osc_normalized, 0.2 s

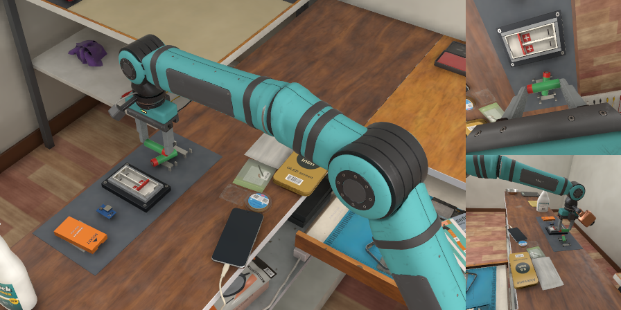R 885 368 839, -1 -1 -100, 85 53 -1, 64. Camera -148 598 1772, 68 -27 -68, -38 -92 -1

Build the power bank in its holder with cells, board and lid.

[-0.122, 0.243, -0.001, -0.014, 0.022, -0.002, 0.09]
